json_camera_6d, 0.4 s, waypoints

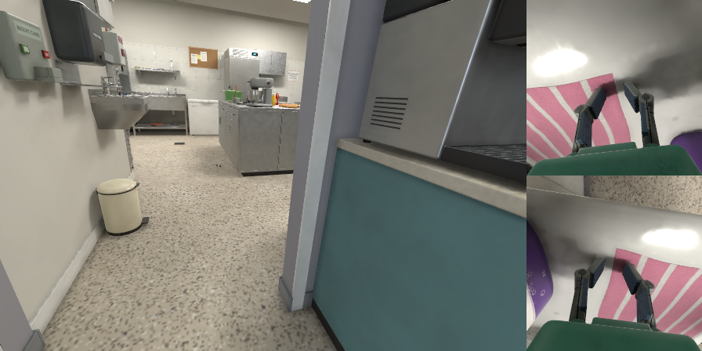R -3675 -1320 3565, -5 94 35, 97 -3 23, 31. L -3618 -1234 3339, -5 94 35, -97 3 -23, 31. Base. Camera 1046, 5 -94 -34
{"right": {"position": [-3.675, -1.320, 3.565], "rotation": [-0.225, -0.350, 0.909, 0.973, -0.030, 0.229], "gripper": 0.031}, "left": {"position": [-3.618, -1.234, 3.339], "rotation": [0.226, 0.352, -0.908, -0.973, 0.030, -0.230], "gripper": 0.031}, "base": [0.000, 0.000, 0.000]}

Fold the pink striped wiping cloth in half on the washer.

{"right": {"position": [-3.675, -1.316, 3.566], "rotation": [-0.225, -0.349, 0.910, 0.973, -0.030, 0.229], "gripper": 0.031}, "left": {"position": [-3.618, -1.231, 3.340], "rotation": [0.225, 0.352, -0.908, -0.973, 0.028, -0.230], "gripper": 0.031}, "base": [0.000, 0.000, 0.000]}
